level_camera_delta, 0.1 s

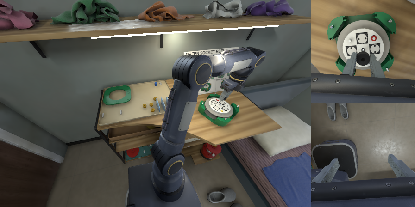R 419 467 -350, 0 100 0, 20 0 -98, 110. L 385 406 425, 0 100 0, 88 0 47, 28. Base. Head 78 47. Camera 1309, 0 73 68, 100 0 0

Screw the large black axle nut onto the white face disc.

R500500500500500500500 L501511498500499499472 B500500500 E500500
